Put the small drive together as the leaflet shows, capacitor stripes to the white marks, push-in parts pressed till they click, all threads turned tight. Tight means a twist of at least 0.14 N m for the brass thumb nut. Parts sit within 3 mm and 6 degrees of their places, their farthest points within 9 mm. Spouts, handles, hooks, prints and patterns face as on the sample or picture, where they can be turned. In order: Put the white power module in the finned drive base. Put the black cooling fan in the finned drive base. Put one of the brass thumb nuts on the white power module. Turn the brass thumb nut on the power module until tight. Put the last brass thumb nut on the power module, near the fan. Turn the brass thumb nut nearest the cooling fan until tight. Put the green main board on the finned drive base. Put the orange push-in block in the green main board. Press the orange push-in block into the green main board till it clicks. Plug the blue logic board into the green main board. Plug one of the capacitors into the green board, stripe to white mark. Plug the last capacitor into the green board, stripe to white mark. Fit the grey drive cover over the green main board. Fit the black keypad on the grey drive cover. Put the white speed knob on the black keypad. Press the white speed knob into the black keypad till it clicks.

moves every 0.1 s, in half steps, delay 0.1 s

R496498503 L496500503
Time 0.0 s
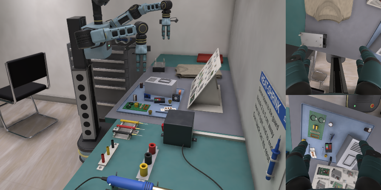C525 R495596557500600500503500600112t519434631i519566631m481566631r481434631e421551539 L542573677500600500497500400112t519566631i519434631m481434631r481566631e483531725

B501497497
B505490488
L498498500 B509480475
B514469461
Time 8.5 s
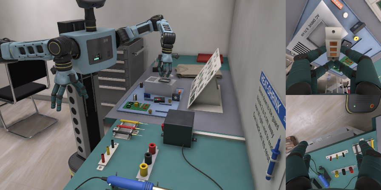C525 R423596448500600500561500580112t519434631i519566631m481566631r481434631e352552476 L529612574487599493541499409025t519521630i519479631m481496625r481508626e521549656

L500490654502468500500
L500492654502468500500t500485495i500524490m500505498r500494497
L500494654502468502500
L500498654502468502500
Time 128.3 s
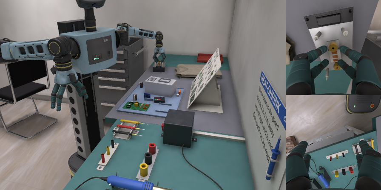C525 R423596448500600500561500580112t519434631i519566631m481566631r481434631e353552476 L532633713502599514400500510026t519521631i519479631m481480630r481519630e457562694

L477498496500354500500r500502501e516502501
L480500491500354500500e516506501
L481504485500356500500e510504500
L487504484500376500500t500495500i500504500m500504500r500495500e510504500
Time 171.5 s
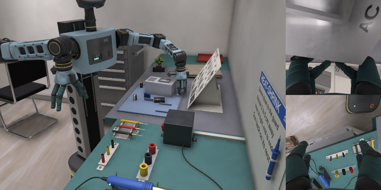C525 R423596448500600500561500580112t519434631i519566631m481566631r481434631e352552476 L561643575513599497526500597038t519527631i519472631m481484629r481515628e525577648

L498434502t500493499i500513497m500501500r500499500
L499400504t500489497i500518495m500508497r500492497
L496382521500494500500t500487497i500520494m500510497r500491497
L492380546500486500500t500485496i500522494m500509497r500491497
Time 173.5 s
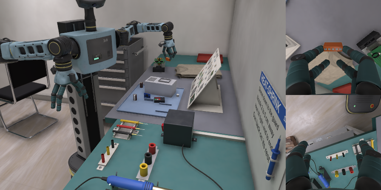C525 R423596448500600500561500580112t519434631i519566631m481566631r481434631e353552476 L548608657511599508442501582038t519526631i519472631m481483630r481516629e478560692

L471506651502454500500t500494499i500509498m500499500r500501500
L471508651502454500500t500493499i500512497m500503499r500497499
L471512651502454500500t500492498i500514496m500505498r500495498
L473514651502454500500
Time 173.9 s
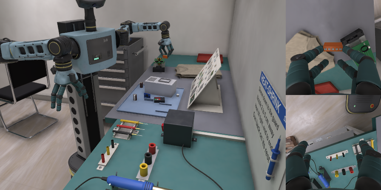C525 R423596448500600500561500580112t519434631i519566631m481566631r481434631e353552476 L543609684509599510421501562038t519526631i519472631m481483629r481516629e464559694

L473516651502454500500i500512497r500498499
L473518649502454500500t500493498m500500501
L475522648502454500500t500493499i500511498m500499501r500501501
L475526648502454500500e506508501
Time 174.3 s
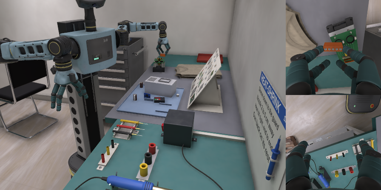C525 R423596448500600500561500580112t519434631i519566631m481566631r481434631e353552476 L540612705506599512410501543038t519526631i519472631m481484629r481514628e460559694

L474530644502456500500e514514502
L477536636502458500500t500494499i500511498m500499500r500501500
L481540613502464500500t500495499i500509498m500498500r500502500
L485542580502474500500t500496499i500508499m500496501r500503501
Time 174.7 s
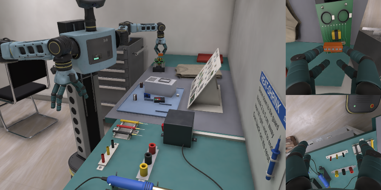C525 R423596448500600500561500580112t519434631i519566631m481566631r481434631e353552476 L536617727503599513402501521038t519526631i519472631m481484629r481516629e462560695

L492534546i500507499r500504501
L496522521t500495499i500508498m500498500r500502500
Lt500494499i500511498m500502500r500498500
Lt500493498i500513497m500504499r500496499
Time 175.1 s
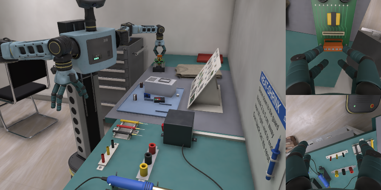C525 R423596448500600500561500580112t519434631i519566631m481566631r481434631e353552476 L535622735502599513401501512038t519526631i519472631m481481630r481518630e465563694

L500500500502500500500t500491498i500514496m500505498r500494498
Lt500492498i500513497m500503499r500497499
Lt500493499i500511498m500500499r500500499
L500504498500502500500t500494499i500510498m500498501r500502501
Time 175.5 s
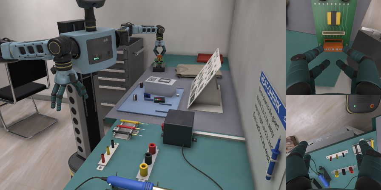C525 R423596448500600500561500580112t519434631i519566631m481566631r481434631e353552476 L535622736502599514401500512038t519526631i519472631m481485629r481514628e465563694

L500510498498504500500m500497501r500503501
L500514498t500495499i500509498
L500518500
L500520500500500498500
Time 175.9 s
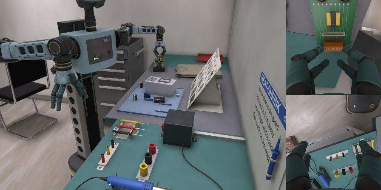C525 R423596448500600500561500580112t519434631i519566631m481566631r481434631e353552476 L535624735502599513401500514038t519526631i519472631m481482629r481516629e465563694

L500524502
L500524502t500493499i500511498m500501500r500499500
L501526504t500492498i500512497m500502499r500498499
L501524504i500513497m500503499r500497499
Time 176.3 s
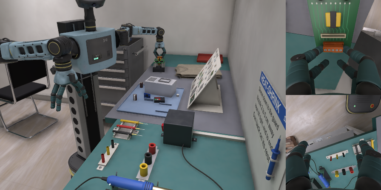C525 R423596448500600500561500580112t519434631i519566631m481566631r481434631e353552476 L535627735503599513401501514038t519526631i519472631m481482629r481516629e466564694

Lt500493499i500511498m500501500r500499500
hold
Lt500492499i500512498m500501500r500499500
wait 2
L503506504
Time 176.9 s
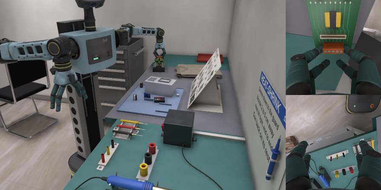C525 R422596448500600500561500580112t519434631i519566631m481566631r481434631e353552476 L535628735503599513401501513038t519527631i519472631m481485629r481514629e466565694

L503500504
L503498504
Lt500494499i500510498
Lt500498500i500503500
Lt500501500i500498500m500499500r500501500
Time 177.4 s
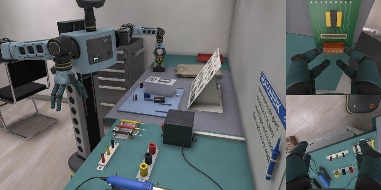C525 R423596448500600500561500580112t519434631i519566631m481566631r481434631e353552476 L535628736503599513401501514038t519527631i519473631m481485629r481514629e466564694

Lt500503500i500496500m500496500r500504500
Lt500504499i500495499m500494500r500506500
Lt500509500i500492500m500485502r500516502
Lt500509500i500497500m500486502r500515502
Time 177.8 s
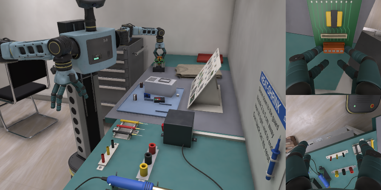C525 R423596448500600500561500580112t519434631i519566631m481566631r481434631e353552476 L536628736503599513401501514049t519532631i519468631m481478629r481521629e466564694

Lt500503500i500498500m500489501r500513501
Lt500499500m500494501r500507501
Lt500499500
Lm500498500
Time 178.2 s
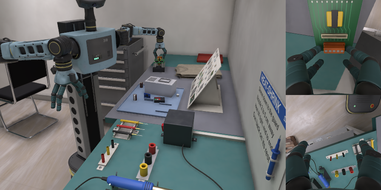C525 R423596448500600500561500580112t519434631i519566631m481566631r481434631e353552476 L536628736503599513401501513052t519534631i519466631m481467631r481533631e466564694

Lr500501500
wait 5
L498500498
hold
hold
hold
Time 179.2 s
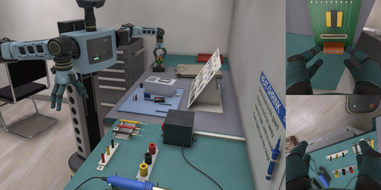C525 R423596448500600500561500580112t519434631i519566631m481566631r481434631e353552476 L536628736503599513401501514052t519534631i519466631m481466631r481534631e466564694

L500486500
L500476500498500500500
L497468494492500501500
L496470487487500504500
L494472479481502505500
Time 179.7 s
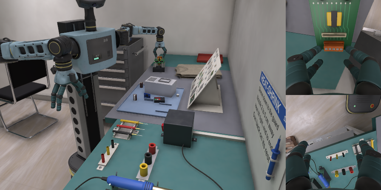C525 R423596448500600500561500580112t519434631i519566631m481566631r481434631e353552476 L535624735503599511401501513052t519534631i519466631m481466631r481534631e466563694

L496476476479502506500
L497482482482500503500
hold
hold
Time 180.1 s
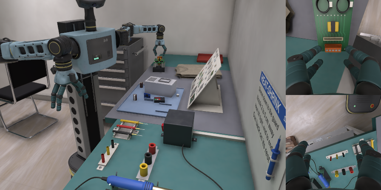C525 R423596448500600500561500580112t519434631i519566631m481566631r481434631e353552476 L535621732500600502401500514052t519534631i519466631m481466631r481534631e468563694

hold
hold
Lt500499500
Lt500489503i500504502m500502503r500496502
Lt500470503i500511507m500510507r500490507
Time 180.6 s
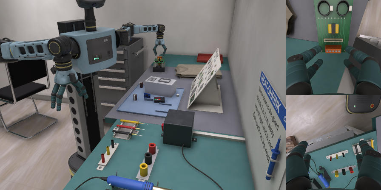C525 R423596448500600500561500580112t519434631i519566631m481566631r481434631e353552476 L535621732500600500401500514051t519533631i519466631m481466631r481534631e468563694

Lt500452497i500519508m500518508r500484508
Lt500443484i500518506m500519506r500480506
Lt500458483i500515503m500516503
Lt500475486
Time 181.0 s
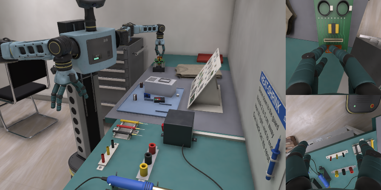C525 R423596448500600500561500580112t519434631i519566631m481566631r481434631e353552476 L535621732500600500401500514000t519485630i519475640m481482640r481518640e468563694

Lt500484489i500510500m500503500r500497500
Lt498492493i500517498m500507497r500498498
Lt491501497i500518490m500501490r500499491
Lt486513501i500520476m500501477r500500476
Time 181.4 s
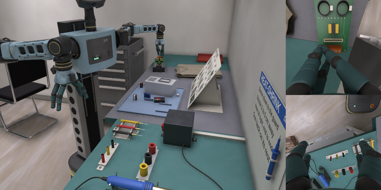C525 R423596448500600500561500580112t519434631i519566631m481566631r481434631e353552476 L535621732500600500401500514000t519481629i519469641m481489640r481512639e468563694

Lt485519501i500514468m500496469r500501472
Lt491515502i500507474m500495474r500503477
hold
Lt498501500i500499492m500499493r500503495
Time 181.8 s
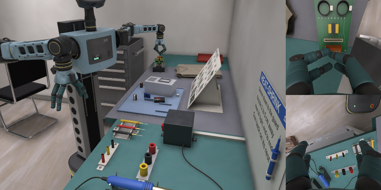C525 R423596448500600500561500580112t519434631i519566631m481566631r481434631e353552476 L535621732500600500401500514000t503499631i519486613m481489610r481511612e468563694

Li500500495m500499497r500503497
L500500500501500504500t499499500r500501497
L504502499502500522500i500501498r500500496
L508504499505500542500
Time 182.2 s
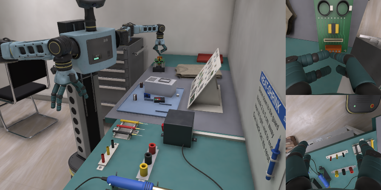C525 R423596448500600500561500580112t519434631i519566631m481566631r481434631e353552476 L535621732499600500401499514000t502499631i519486607m481488605r481513607e470563694

L510510498505500544500t499500501i500501499
L510514496506500535500t499501501i500501499
L506520499
L502522502
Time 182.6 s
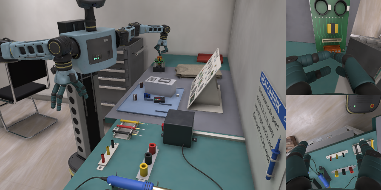C525 R423596448500600500561500580112t519434631i519566631m481566631r481434631e352552476 L536622732480598502403480513000t501499632i519487606m481488605r481513605e481562692

L501522504
L501528506
L503530506
hold
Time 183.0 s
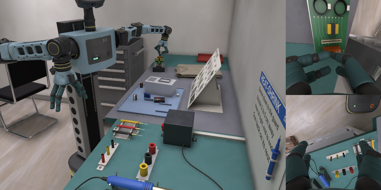C525 R422596447500600501561499580112t519434631i519566631m481566631r481434631e353552476 L536623731476597504404476513000t501499632i519487606m481488605r481513605e485563690

hold
Lt500502501
hold
hold
L501510504498502486500
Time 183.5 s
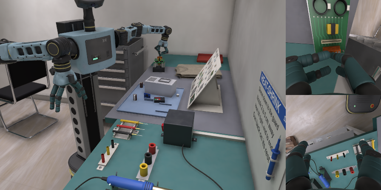C525 R422597447500600501561499580112t519434631i519566631m481566631r481434631e353552476 L536623731476597504404475513000t501498632i519487606m481488605r481513605e486563690

L497492505495502470500t500503502
L492476503493500461500
L488462502493500459500
L487462498497500468500
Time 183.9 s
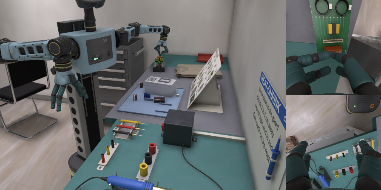C525 R423596448500600500561500580112t519434631i519566631m481566631r481434631e353552476 L536623732486599502402486514000t501501633i519487606m481488605r481513605e478562693

Lt500499499
L495488497t500498499
hold
hold
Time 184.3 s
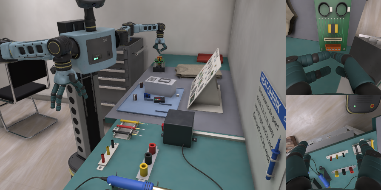C525 R423596448500600500561500580112t519434631i519566631m481566631r481434631e352552476 L535618731500600501401500514000t501500633i519487606m481488605r481513605e468562694

hold
Lt501503501i500499503m500498503r500502504
Lt505520505i500488515m500488515r500512516
Lt510541505i500469525m500468525r500532525
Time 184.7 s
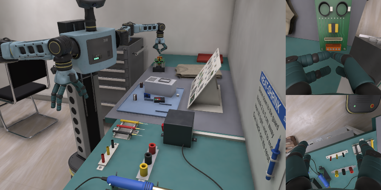C525 R423596448500600500561500580112t519434631i519566631m481566631r481434631e353552476 L535618732500600500401500514000t501500633i519487606m481487606r481513606e468562694

Lt513554499i500457522m500456522r500543522
Lt512545494i500462512m500462512r500538512
Lt507529493
Lt504513496i500486499m500486499r500514499
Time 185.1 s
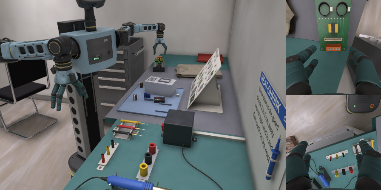C525 R423596448500600500561500580112t519434631i519566631m481566631r481434631e353552476 L535618732500600500401500514097t516558634i519444632m481444632r481556632e468562694

hold
hold
Lm500498500 B496499500
Li500499500 B484494500
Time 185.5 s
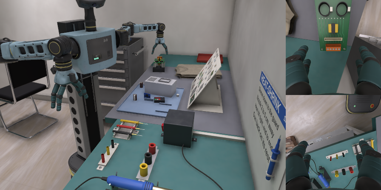C525 R423596448500600500561500580112t519434631i519566631m481566631r481434631e352552476 L535618732500600500401500514112t518566631i519435631m481434631r481566631e468562694

B469488500
B457483500
B453482500
B458484500
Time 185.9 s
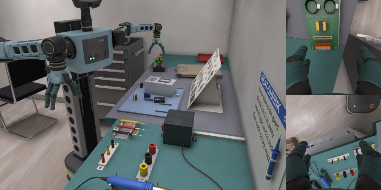C525 R410596452500600500561500580112t519434631i519566631m481566631r481434631e336552480 L521618736500600500401500514112t518566631i519434631m481434631r481566631e452562699

B472490500
hold
hold
hold
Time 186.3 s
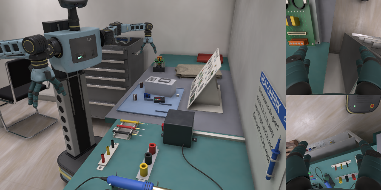C525 R397596456501600500561500580112t519434631i519566631m481566631r481434631e329552483 L510618739501600500401501514112t518566631i519434631m481434631r481566631e445562701

hold
hold
hold
hold
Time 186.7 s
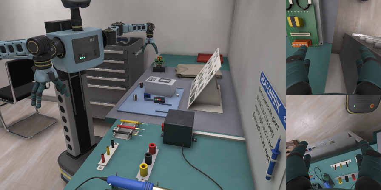C525 R400596455500600500561500580112t519434631i519566631m481566631r481434631e330552483 L512618738500600500401500514112t518566631i519434631m481434631r481566631e445562701

hold
L502484498
L498470490500498500500
L496460466500494500500
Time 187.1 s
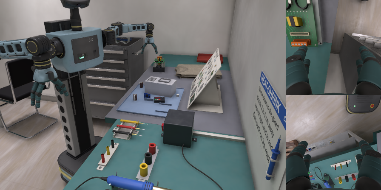C525 R400596455500600500561500580112t519434631i519566631m481566631r481434631e330552483 L512617738500600500401500514112t518566631i519434631m481434631r481566631e445561701

L495462434500488500500
L495470397500482500500
L492476371500476500500t500494500i500506500m500506500r500494500
L491484355500474500500t500488500i500512500m500512500r500488500
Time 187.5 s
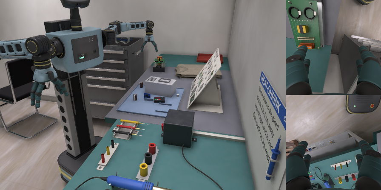C525 R400596455500600500561500580112t519434631i519566631m481566631r481434631e330552483 L511612728500600501400500507112t518566631i519434631m481434631r481566631e439559701

L492488349498472500500i500511500m500512500r500488500
L492492347498472500500t500490500i500511500m500511500r500489500
L492496347498472500500t500490500i500511500m500511500r500489500e492502499
L492498347498472500500t500490500i500511500m500511500r500489500
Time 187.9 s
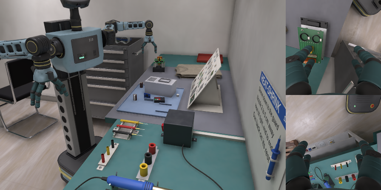C525 R400596455500600500561500580112t519434631i519566631m481566631r481434631e330552483 L510610708500600502400500494091t518553632i519446632m481446631r481553631e434558701

L492500345498472500500t500490500i500510500m500511500r500489500
L492500345498472500500t500490500i500510500m500511500r500489500
L492502345498472500500t500490500i500510500m500511500r500489500
L492504347496472501500t500489500i500511500m500511500r500489500
